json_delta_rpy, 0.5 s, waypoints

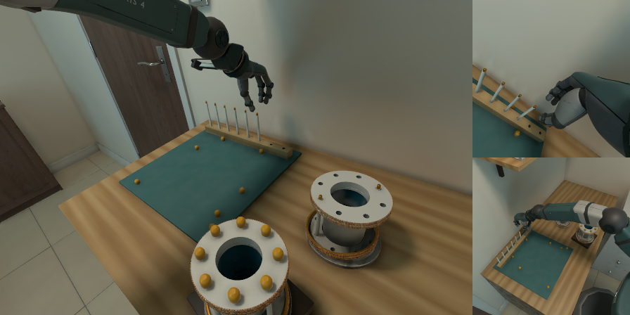R 809 123 166, 14 2 -99, 98 14 14, 30, tips 15 24 124, 22 69 125, 4 70 125. Base. Camera 403 -362 425, 44 70 -57, 79 -61 -13

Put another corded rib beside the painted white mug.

{"arm": {"position": {"x": 6.6, "y": 15.0, "z": -18.0}, "rotation": {"roll": 0.0, "pitch": -0.4, "yaw": 1.0}, "thumb": {"thumb_x": 0.1, "thumb_y": -0.2, "thumb_z": 0.0}, "index": {"index_x": 0.0, "index_y": 0.1, "index_z": 0.0}, "middle": {"middle_x": 0.0, "middle_y": 0.1, "middle_z": 0.0}}, "base": {"forward": 0.1, "left": 0.0, "turn_left": 0.0}}
